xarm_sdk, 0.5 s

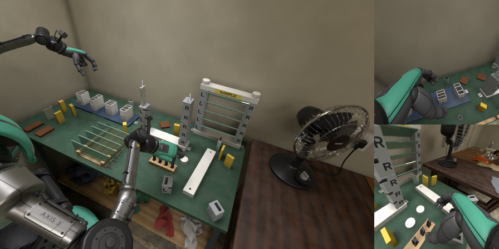R 524 -289 130, 39 25 -89, 55 -83 0, 69, tips 15 5 124, 24 89 125, 6 89 125, -10 40 66, -22 39 60. L 518 300 318, 15 -42 -89, -94 -34 0, 65, tips 15 -6 124, 24 -86 125, 6 -87 125, -10 -41 66, -22 -39 59. Base. Camera 121 -642 721, 65 45 -62, 63 -77 10
right.set_servo_cartesian([524.0, -289.0, 129.8, 179.8, -27.4, 33.8])
right.set_gripper_position(615)
right.move_thumb(15.1, 4.6, 124.4)
right.move_index(23.7, 89.1, 125.4)
right.move_middle(6.2, 89.1, 125.4)
right.move_ring(-10.1, 40.3, 65.9)
right.move_little(-21.7, 39.2, 59.5)
left.set_servo_cartesian([517.6, 300.3, 318.4, 180.0, -26.5, -70.3])
left.set_gripper_position(579)
left.move_thumb(15.0, -6.3, 124.2)
left.move_index(23.8, -86.4, 125.2)
left.move_middle(6.0, -87.0, 124.8)
left.move_ring(-9.7, -40.5, 66.1)
left.move_little(-21.5, -39.3, 59.2)
base.move(0.0, 0.0, 0.0)

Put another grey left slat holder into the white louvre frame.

right.set_servo_cartesian([504.7, -382.1, 117.8, 179.8, -27.6, 12.1])
right.set_gripper_position(614)
right.move_thumb(15.2, 4.9, 124.4)
right.move_middle(6.2, 89.0, 125.4)
right.move_ring(-10.1, 40.2, 66.0)
right.move_little(-21.4, 39.2, 59.6)
left.set_servo_cartesian([517.6, 300.4, 318.7, 180.0, -26.5, -70.3])
left.set_gripper_position(582)
left.move_thumb(15.1, -6.0, 124.2)
left.move_index(23.7, -87.2, 125.2)
left.move_middle(6.0, -87.8, 124.8)
left.move_ring(-9.7, -40.5, 66.3)
left.move_little(-20.8, -39.4, 59.4)
base.move(0.0, -0.1, 0.0)
